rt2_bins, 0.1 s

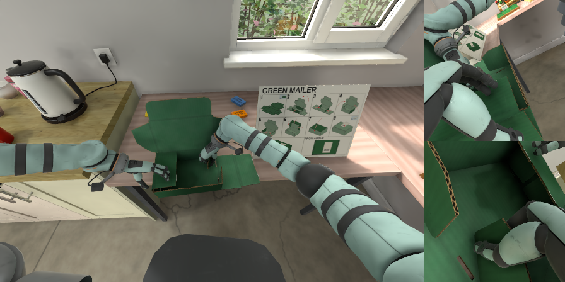R 451 46 841, 7 -4 -100, -42 91 -6, 0, tips 22 34 104, 16 41 105, 4 42 103. L 323 216 903, -18 -32 -93, -38 90 -24, 64, tips 13 -1 104, 18 -78 105, 3 -77 105. Base. Head 4 46. Camera 111 7 1407, 63 5 -78, 7 -100 -1

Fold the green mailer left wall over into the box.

0 128 128 128 128 128 128 255 128 128 128 128 128 128 128 128 128 129 128 128 126 123 115 65 128 130 128 128 128 128 128 128 128 128 128 128 128 128
